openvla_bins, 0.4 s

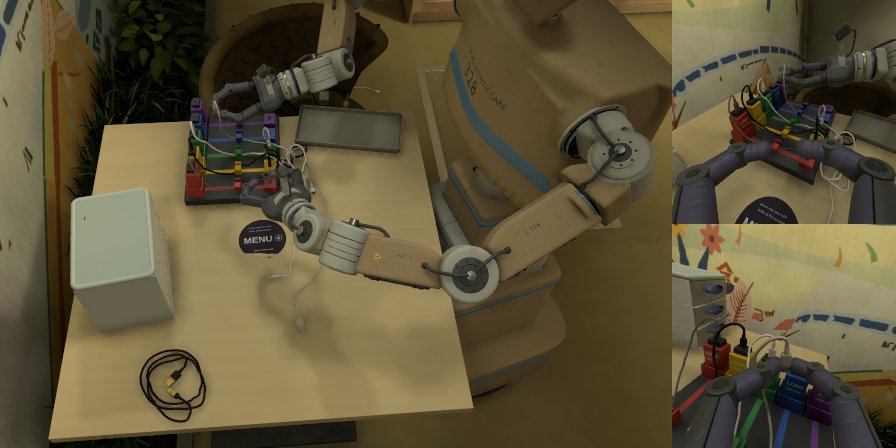R -257 -247 1367, -94 34 -2, -32 -86 40, 4, tips 0 -9 145, 0 11 145. L -148 -94 1250, -50 -49 71, 85 -43 30, 22, tips 0 20 130, 0 -19 130. Base. Camera 1124, 1 -57 -82

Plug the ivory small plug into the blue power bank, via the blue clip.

154 136 122 161 89 101 0 128 128 128 128 128 128 123 84 151 130 116 108 45 128 128 128 128 128 128 128 128 128
